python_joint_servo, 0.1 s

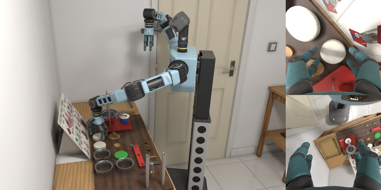R joints 151 44 -98 113 -35 103 163, 281 -131 526, 0 0 -100, 0 100 0, 112, tips 19 -66 131, 19 66 131, -19 66 131, -19 -66 131. L joints 77 38 -106 66 -90 64 5, 549 275 53, 0 0 -100, 91 -42 0, 74, tips 19 45 131, 19 -45 132, -19 -45 131, -19 44 131. Torso joints 777. Base. Camera 87 1698 967, 11 -91 -40, -99 -13 1
right.servo_j([2.640, 0.760, -1.715, 1.980, -0.618, 1.805, 2.852])
right.gripper.move(0.112)
right.move_thumb(0.019, -0.066, 0.131)
right.move_index(0.019, 0.066, 0.131)
right.move_middle(-0.019, 0.066, 0.131)
right.move_ring(-0.019, -0.066, 0.131)
left.servo_j([1.349, 0.668, -1.848, 1.157, -1.570, 1.122, 0.082])
left.gripper.move(0.074)
left.move_thumb(0.019, 0.045, 0.131)
left.move_index(0.019, -0.045, 0.132)
left.move_middle(-0.019, -0.045, 0.131)
left.move_ring(-0.019, 0.044, 0.131)
torso.move(0.777)
base.move(0.000, 0.000, 0.000)

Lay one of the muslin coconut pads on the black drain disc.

left.servo_j([1.328, 0.652, -1.849, 1.128, -1.572, 1.103, 0.072])
left.gripper.move(0.073)
left.move_middle(-0.019, -0.044, 0.132)
